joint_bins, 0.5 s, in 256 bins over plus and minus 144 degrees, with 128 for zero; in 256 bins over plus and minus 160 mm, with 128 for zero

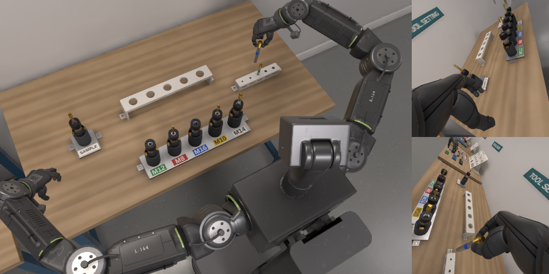R joints 116 57 -107 86 121 -64 -31, 561 -256 319, 0 -1 -100, 56 83 0, 4, tips 13 27 104, 14 50 105, 6 38 54, -9 36 48, -18 34 44. L joints 121 86 -126 67 129 -73 -72, 444 564 202, 0 0 -100, -70 71 0, 51, tips 13 -8 105, 20 -71 105, 5 -71 106, -8 -34 56, -18 -33 50. Torso joints 773. Base. Camera -79 367 1284, 38 -26 -89, -48 -87 5

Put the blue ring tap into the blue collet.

129 120 130 135 130 130 132 0 128 128 128 128 128 128 128 128 128 128 128 128 128 128 128 128 128 128 128 128 128 128 162 128 128 128 128 128 128 128 128 128 128 128 128 128 128 128 128 128 128 128
